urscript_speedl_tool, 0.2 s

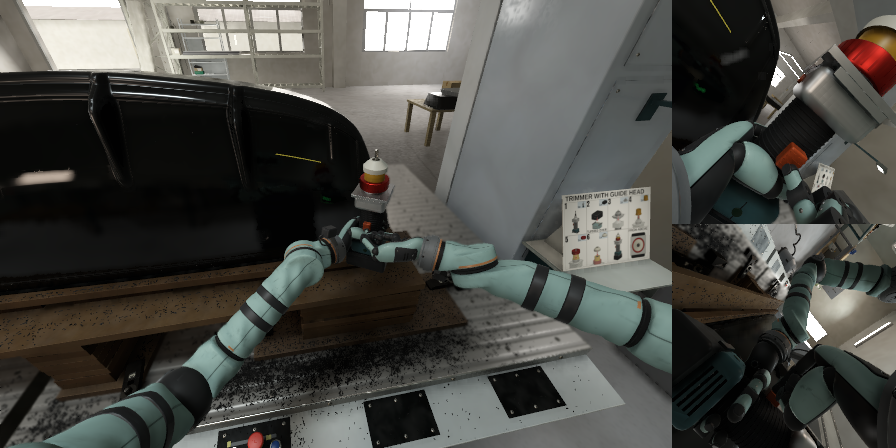R 67 323 440, -47 -3 88, -88 3 -47, 0, tips 18 37 67, 14 40 105, 5 36 63. L 109 347 484, 100 0 2, 2 -1 -100, 20, tips 7 -11 106, 21 -47 99, 4 -42 99. Base. Head 11 34. Camera 850, 0 57 82, 100 0 0

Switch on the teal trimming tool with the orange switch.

speedl(in_tool([-0.016, -0.017, 0.023, 0.00, 0.00, 0.00]), a=5) # right
rq_move(255) # right
set_thumb([0.000, 0.000, 0.000]) # right
set_index([0.000, 0.000, 0.000]) # right
set_middle([0.000, 0.000, 0.000]) # right
speedl(in_tool([0.000, 0.000, 0.000, 0.00, 0.00, 0.00]), a=5) # left
rq_move(236) # left
set_thumb([0.000, 0.000, 0.000]) # left
set_index([0.000, 0.000, 0.000]) # left
set_middle([0.000, 0.000, 0.000]) # left
set_base([0.000, 0.000, 0.00])
set_head([0.00, 0.00])
